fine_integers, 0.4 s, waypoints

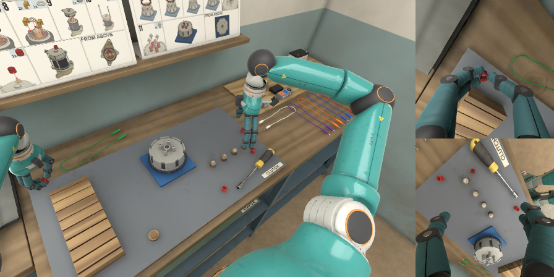R 453 -322 183, -1 0 -100, -86 51 1, 126, tips 0 -72 145, 12 71 147, -12 71 146. L 711 261 56, 13 1 -99, 57 -82 6, 8, tips 0 14 145, 12 -9 147, -12 -14 146. Base. Camera 130 133 692, 50 -47 -73, -60 -79 9
45288,-32214,18301,15543,-27210,-57,12610,0,-7250,14520,1151,7085,14662,-1152,7108,14634,71129,26103,5600,29672,9338,1985,825,0,1387,14526,1151,-915,14670,-1152,-1382,14610,0,0,0

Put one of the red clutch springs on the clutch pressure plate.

45285,-32233,18293,15544,-27212,-59,12610,0,-7321,14529,1152,7087,14628,-1151,7063,14642,68503,18213,8816,29684,9321,1967,0,0,783,14306,1151,-651,14516,-1151,-1042,14547,0,0,0
